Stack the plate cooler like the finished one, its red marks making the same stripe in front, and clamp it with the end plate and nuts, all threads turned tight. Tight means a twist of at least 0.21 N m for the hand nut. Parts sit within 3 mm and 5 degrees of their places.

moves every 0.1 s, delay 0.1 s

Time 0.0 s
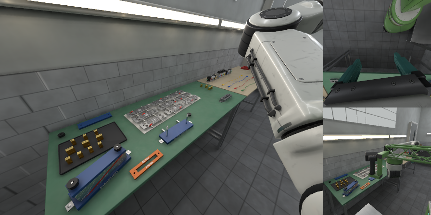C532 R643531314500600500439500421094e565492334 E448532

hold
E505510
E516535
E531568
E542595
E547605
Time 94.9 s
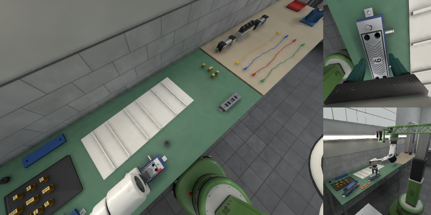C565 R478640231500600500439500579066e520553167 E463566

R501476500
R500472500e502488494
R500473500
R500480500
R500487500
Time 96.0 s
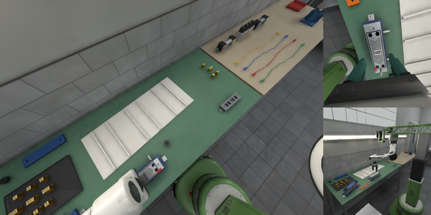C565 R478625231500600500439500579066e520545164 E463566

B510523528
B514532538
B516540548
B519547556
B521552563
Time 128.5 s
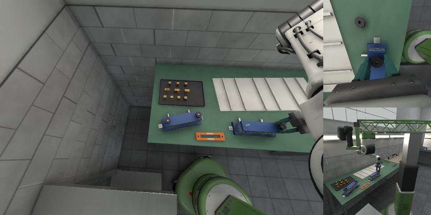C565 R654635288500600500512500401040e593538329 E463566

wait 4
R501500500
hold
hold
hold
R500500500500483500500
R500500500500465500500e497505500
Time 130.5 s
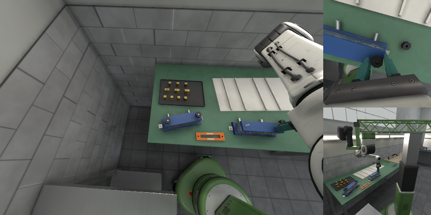C565 R654635288500600500586500550040e586551328 E463566

R500500500500439501500
R500500500500439501500e492519494
R500500500500439500500
R500500500500439500500e492518493
R500500500500439500500
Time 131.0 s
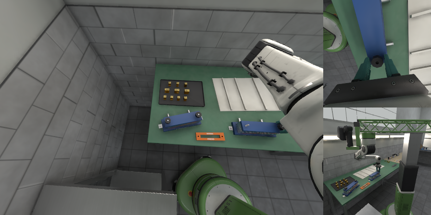C565 R654635288500600500494500600040e582560326 E463566

R500500500501438500500e493520491
R500500500500438500500
R500499500500439500500e493522488
R500500499500439500500
R500500499500439500500e494522485
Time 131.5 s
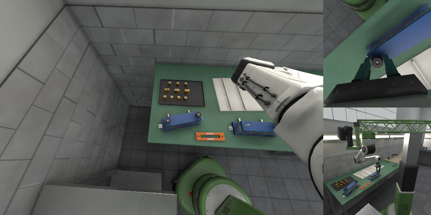C565 R654635289500600500408500539040e578571320 E463566

R500500500500439500500
R500500500500440500500e495522482
R500500500500446500500
R500500500500456500480
R500500500500474500500
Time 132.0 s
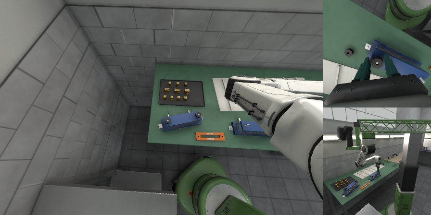C565 R654635288500600500422500438040e574583311 E463566

hold
hold
hold
hold
R500500499500500500500
hold
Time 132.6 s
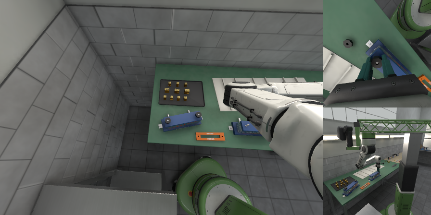C565 R654635288500600500438500421029e574586308 E463566

hold
R500500500500517500500e502491509
R500500500500536500500
R500500500500550500500e505479518
R500500500500557500500
R500500500500560500500e507475519
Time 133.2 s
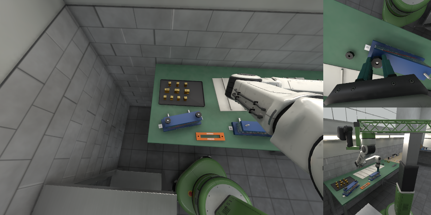C565 R654635288500600500406500465029e575581313 E463566

R500500500500561500500
R500500500500561500500e508476515
R501500500500561500500
R501500500500561500500e509477512
R501500500500561499500
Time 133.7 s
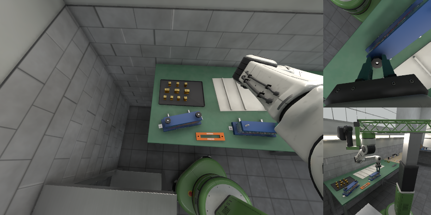C565 R654635288500600500426500567029e579569322 E463566

R501500499500562499500e509478510
R501500499500562500500
R501500499500561500500e509480507
R501500499500561499500
R501500499500561500500e509481505
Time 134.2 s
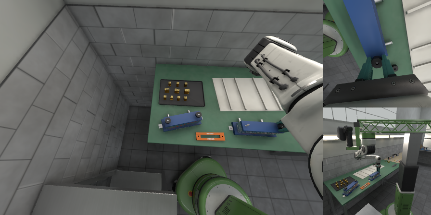C565 R654635289500600500528500596029e583557327 E463566

R501500499500561500500
R501500499499562500500e509483503
R501500499499562500500
R501500498499561500500e508485502
R501500498499561500500
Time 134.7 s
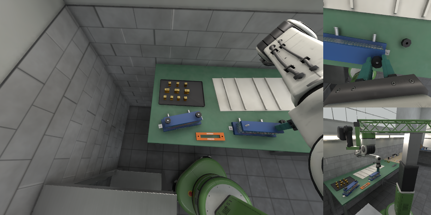C565 R654635289500600500598500518029e588548329 E463566

R501500498500562500500e508486501
R500500498500562500500
R500500498499561500500e508487500
R500500499500560500500
R500500499500554500500
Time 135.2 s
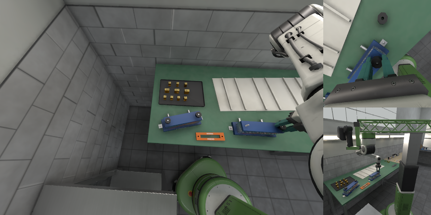C565 R654635289500600500560500420029e591541329 E463566

R500500499500544500511e506493499
R500500499500527500500
hold
hold
hold
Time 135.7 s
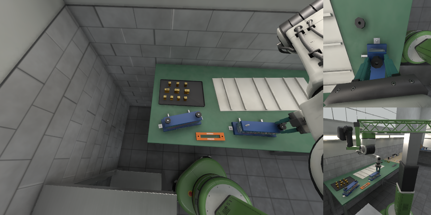C565 R654635288500600500512500401040e593538329 E463566

hold
R500500500500483500500
R500500500500464500500e497506500
R500500500500450500500
R500499500500443500500e494510500
R500499500500440500500
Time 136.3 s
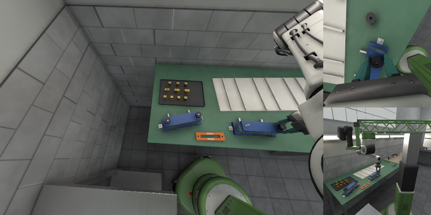C565 R654635288500600500552500415040e592540329 E463566

R500500500500439500500e495511499
R500500500500439500500
R500500500500439500500e493513499
R500500500500439500500
R500500499500438500500e493515497
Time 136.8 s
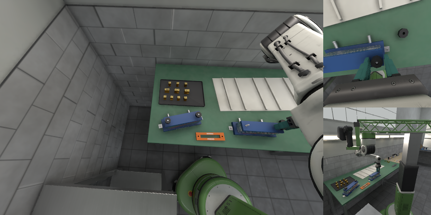C565 R654635288500600500600500508040e588547329 E463566

R500500500500438500500
R500499501500439500500e493514497
R500500500500439500500
R500500499500439500500
R500500499500439500500e492519494
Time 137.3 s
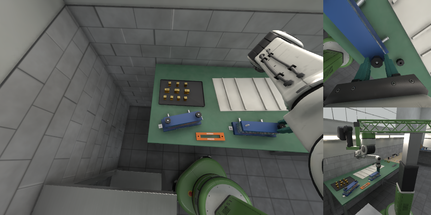C565 R654635289500600500537500593040e584555327 E463566

R500500500500439500500
R500500500500439500500e492519492
R500500500500439500500
R500500500500439500500e492521490
R500500500500438500500
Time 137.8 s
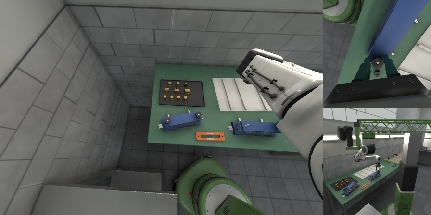C565 R654635288500600500434500575040e580566323 E463566

R500499500500438500500e493522487
R500499499500439500500
R500500500500439500500e493522484
R500500500500440500500
R500500500500446500500e495520484
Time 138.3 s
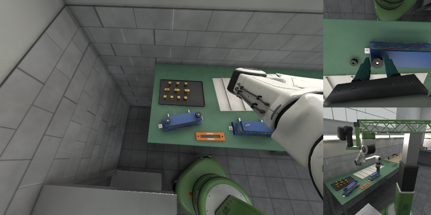C565 R654635288500600500404500474040e576578316 E463566

R499500499500456500480
R499500500500474500500
hold
hold
hold
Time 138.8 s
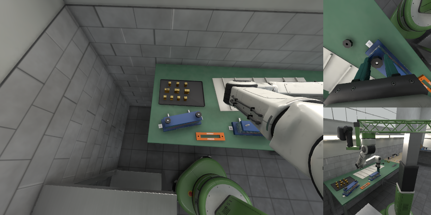C565 R654635288500600500438500421039e574585310 E463566

hold
hold
hold
R500500499500517500500
R500500499500536500500e504484513
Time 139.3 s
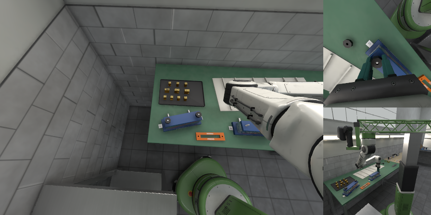C565 R654635289500600500436500423029e574585310 E463566

R500500499500550500500
R500500499500557500500e507476519
R500500499500560500500
R501500499500561500500e508476516
R501500499500561500500
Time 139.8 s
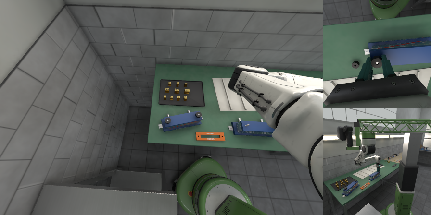C565 R654635289500600500400500508029e576575318 E463566

R501500499500561500500e508477513
R500500499500561500500
R501500499500561500500e509478511
R501500499500562500500
R501500499500562500500e509479508
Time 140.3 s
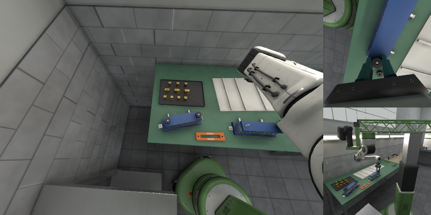C565 R654635289500600500462500593029e581563324 E463566

R501500499500561500500
R501500499500561500500e509480506
R501500499500561500500
R501500499500561500500e509482504
R501500499499562500500
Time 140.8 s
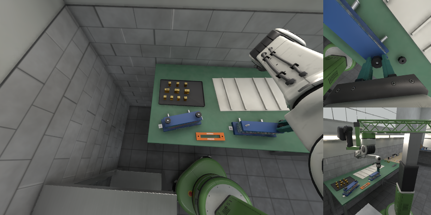C565 R654635289500600500566500575029e585553328 E463566

R501500499499562500500e509484502
R501500499500561500500
R501500499500561500500e508484502
R501500499500561500500
R501500499500562500500
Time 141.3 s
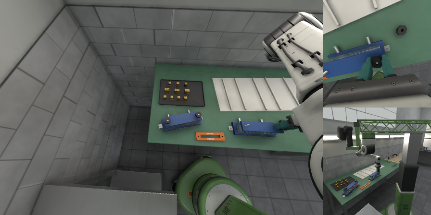C565 R654636289500600500597500474029e590545329 E463566

R501500499500562500500e508487500
R500500499500560500500
R500500499500554500500
R500500499500545500511e505494499
R500500499500527500500
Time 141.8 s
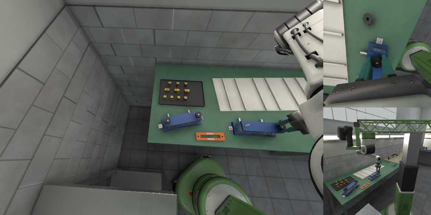C565 R654636289500600500527500404029e593539329 E463566

hold
hold
hold
hold
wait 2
R500500500500483500500
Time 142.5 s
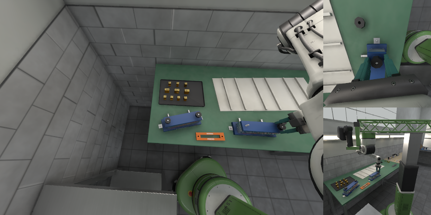C565 R654636288500600500512500401040e594538329 E463566

R500500500500464500500e498505500
R500500500500450500500
R501499500500443500500e495509500
R500499500500440500500
R500500500500439500500e494512499
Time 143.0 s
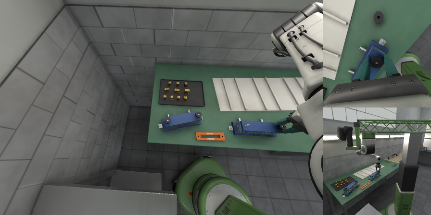C565 R654635288500600500570500428040e592541329 E463566

R500500500500439500500
R500500500500439500500e494514498
R500500500500439500500
R500500500500439500500e493513498
R500500500500439500500
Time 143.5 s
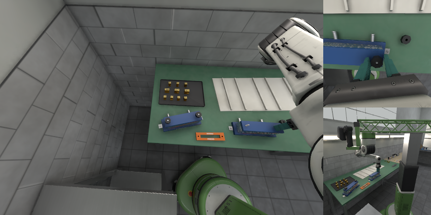C565 R654636288500600500596500530040e588548329 E463566

R500499500500438500500e493515497
R499500499500438501500
R500500500500439501500e493517495
R500500500500439500500
R500500501500439500500e491518494
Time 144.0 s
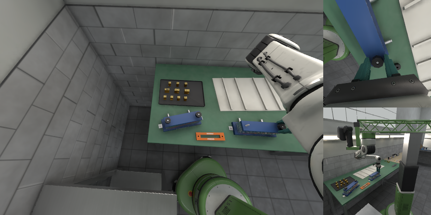C565 R654635288500600500516500599040e584557327 E463566

R500500500500439500500
R500500499500439500500
R500500499500439500500e492521490
R500500500500439500500
R501499500500439500500e493521487
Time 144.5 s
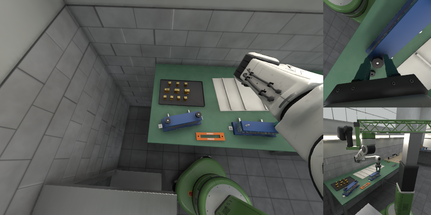C565 R654636288500600500419500558040e579568322 E463566

R500500500500438500500
R500500500501438500500e494522484
R500500500500440500500
R500499500500447500500e496519485
R500500500500456500480
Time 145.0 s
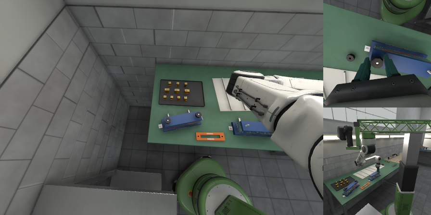C565 R654636289500600500411500453040e575580314 E463566

R500500500500474500500
R500500499500490500500
hold
hold
hold
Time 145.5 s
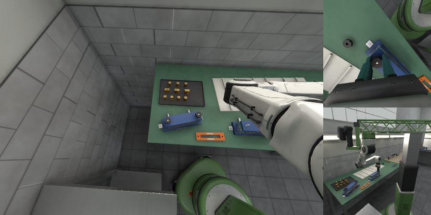C565 R654636288500600500439500421029e574584310 E463566

hold
hold
R500500500500518500500
R500500500500536500500e504484514
R500500500500550500500
R501500500500557500500e507477518
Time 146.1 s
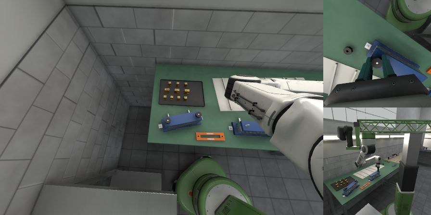C565 R654636289500600500416500446029e575582313 E463566

R501500500500560500500
R501500500500561500500e508475516
R501500500500561500500
R501500500500561499500e509476513
R501500500500561499500
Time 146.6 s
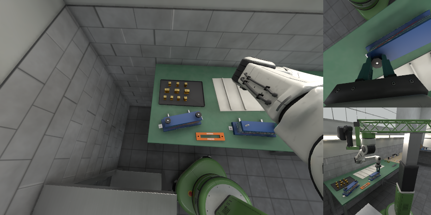C565 R654636289500600500413500550029e578570321 E463566

R501500500500562499500e509478510
R501500499500562499500
R501500499500561499500e509479508
R501500499500561500500
R501500499500561500500
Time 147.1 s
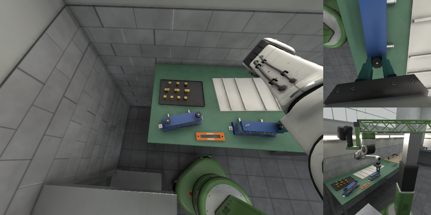C565 R654636289500600500506500600029e583558326 E463566

R501500499499561500500e508481505
R501500499499562500500
R501500499499562500500
R501500499499561500500e508485502
R501500499499561500500
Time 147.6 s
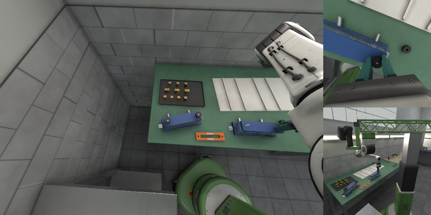C565 R654636289500600500592500539029e587549328 E463566

R501500499500561500500e508487501
R501500499500561500500e508487501
R501500499500562500500
R501500499500562500500e508487500
R501500499500560500500
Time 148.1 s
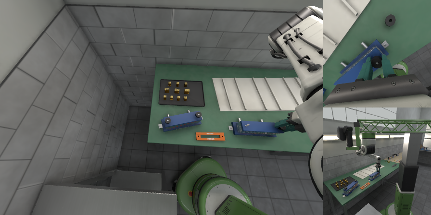C565 R654636289500600500576500435029e591542329 E463566

R500500499500554500500
R500500499500545500511e505493499
R500500499500527500500
hold
hold
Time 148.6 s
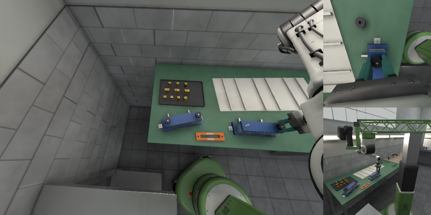C565 R654636289500600500512500401030e594538329 E463566

hold
hold
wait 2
R500500500500484500500
R500500500500467500500e498505500
R500500500500454500500
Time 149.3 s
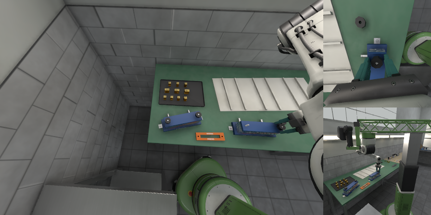C565 R654636288500600500520500402040e594538329 E463566

R500499500500447500500e495509500
R500500500500444500500
R500500500500443500500e494510500
R500500500500443500500
R500499500500443500500e495510499
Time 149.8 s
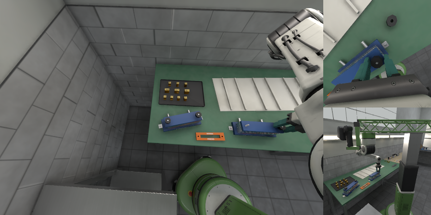C565 R654636288500600500591500458040e591543329 E463566

R500500500500443500500
R500500500500443500500e494512498
R500500499500443500500
R500500500500443500500e493513498
R500500500500443500500
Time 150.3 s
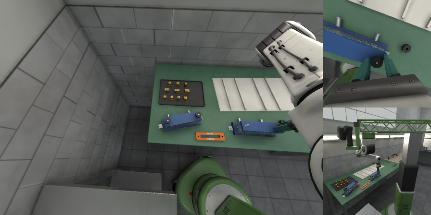C565 R654636288500600500583500556040e587550328 E463566

R500500500500443501500
R500499500500443500500e493517495
R500500500500443500500
R500500500500443500500e492516495
R500500500500443500500
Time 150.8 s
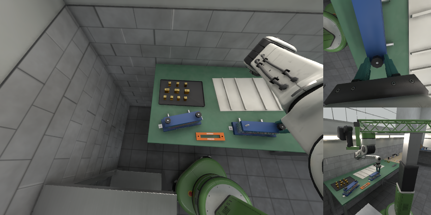C565 R654636289500600500494500600040e583558326 E463566

R500499500500443500500e493518492
R500500499500443500500
R500500500500443500500e493520490
R500500500500444500500
R500500500500450500500e495517490
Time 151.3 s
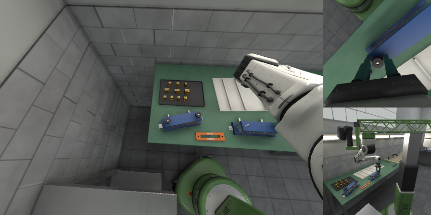C565 R654636288500600500411500546040e579569322 E463566

R500500499500458500480
R500500500500475500500
hold
hold
hold
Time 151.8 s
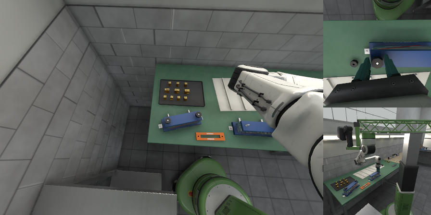C565 R654636288500600500401500488040e576575318 E463566

hold
hold
hold
hold
hold
R500500500500517500500
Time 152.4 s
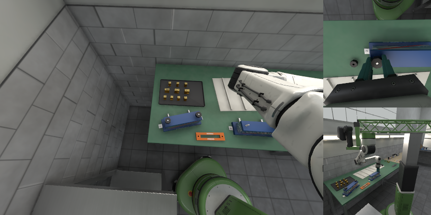C565 R654636288500600500401500489029e577575318 E463566

R500500500500535500500e505485509
R501500500500549500500
R501500500500556500500e509478512
R501500500500560500500
R501500500500561500500e509477511
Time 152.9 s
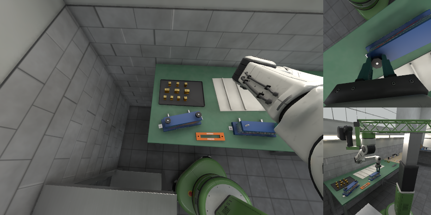C565 R654636289500600500413500550029e579568322 E463566

R501500500500561500500
R501500500500561500500e509479508
R501500499500561500500
R501500499500561500500e509480506
R501500499500561500500
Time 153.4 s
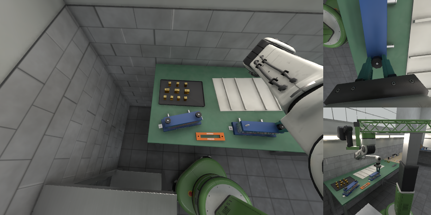C565 R654636289500600500505500600029e584557326 E463566

R501500499500561500500e509482504
R501500499499561500500
R501500499499562500500e509483503
R501500499499562500500
R501500499500560500500e508485502
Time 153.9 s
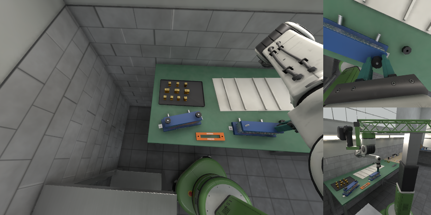C565 R654636289500600500591500542029e588548328 E463566

R501500499500554500500
R501500499500545500500
R501500499500528500500e504493500
hold
hold
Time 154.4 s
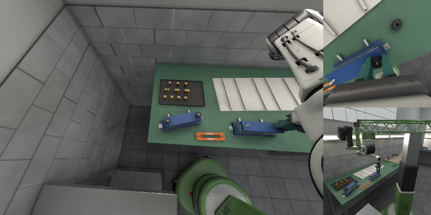C565 R654636289500600500592500461029e591543329 E463566

R500500500500499500500
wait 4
R500500499500506500500
R500500499500512499500
R500500499500511499500
hold
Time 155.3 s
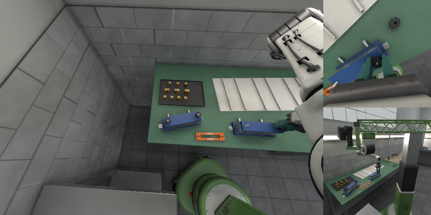C565 R654636289500600500589500454029e591543329 E463566

hold
R500500499500502500517
hold
hold
hold
hold
